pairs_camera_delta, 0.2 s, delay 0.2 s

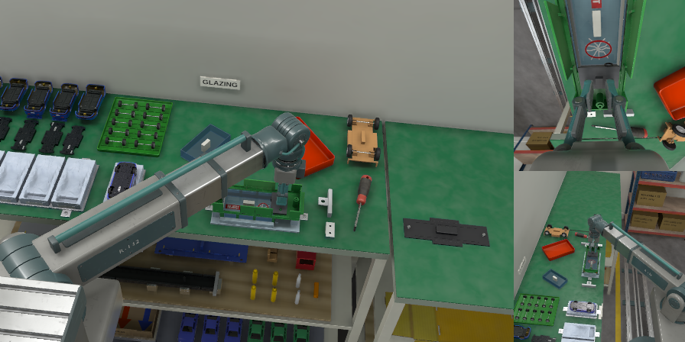R 65 63 1640, -5 67 74, 9 -74 67, 19. Base. Camera 1337, 5 -67 -74

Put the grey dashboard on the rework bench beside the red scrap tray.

position x=-1 y=+8 z=+9 rotation rx=+0.0 ry=-0.1 rz=-0.1
